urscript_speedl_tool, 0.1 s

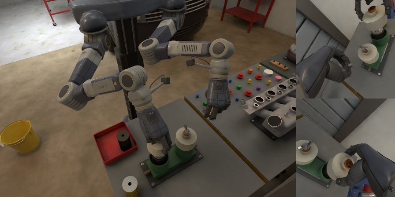R 5 542 326, -1 100 0, 51 1 -86, 76, tips 15 2 124, 24 93 126, 6 93 125, -10 43 56, -22 42 51. L 202 533 428, 0 100 0, 16 0 99, 11, tips 15 -32 124, 24 -58 125, 6 -59 125, -10 -43 56, -22 -41 51. Base. Camera 1622, -4 72 70, 100 6 0

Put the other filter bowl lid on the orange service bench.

speedl(in_tool([0.042, -0.095, -0.058, 0.00, 0.00, -0.09]), a=5) # right
rq_move(91) # right
set_thumb([0.000, 0.000, 0.000]) # right
set_index([0.000, 0.000, 0.000]) # right
set_middle([0.000, 0.000, 0.000]) # right
set_ring([0.000, 0.000, 0.000]) # right
set_little([0.000, 0.000, 0.000]) # right
speedl(in_tool([0.000, 0.000, 0.000, 0.00, 0.00, 0.00]), a=5) # left
rq_move(255) # left
set_thumb([0.000, 0.000, 0.000]) # left
set_index([0.000, 0.000, 0.000]) # left
set_middle([0.000, 0.000, 0.000]) # left
set_ring([0.000, 0.000, 0.000]) # left
set_little([0.000, 0.000, 0.000]) # left
set_base([0.000, 0.000, 0.00])
